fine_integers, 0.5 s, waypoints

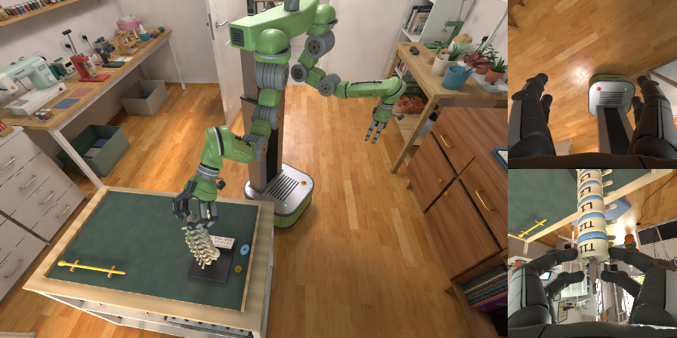R 231 -817 306, 3 -69 -73, 100 2 3, 36, tips 18 -25 130, 18 27 131, -18 19 128, -18 -19 128. L 469 195 94, 0 0 -100, 0 -100 0, 126, tips 18 74 147, 18 -74 147, -18 -74 147, -18 74 147. Base. Camera 612 -943 877, -46 51 -72, 78 63 -6
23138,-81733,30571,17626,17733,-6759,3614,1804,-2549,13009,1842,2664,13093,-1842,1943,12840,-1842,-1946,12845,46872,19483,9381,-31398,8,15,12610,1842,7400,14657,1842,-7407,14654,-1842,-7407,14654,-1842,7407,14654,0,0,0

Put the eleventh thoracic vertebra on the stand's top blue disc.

23206,-81733,30460,17617,17740,-6754,4152,1801,-2906,13053,1842,2961,13131,-1842,2194,12840,-1842,-2198,12845,46858,19483,9393,-31400,9,11,12610,1842,7400,14657,1842,-7408,14654,-1842,-7408,14654,-1842,7407,14654,-9,-19,-1
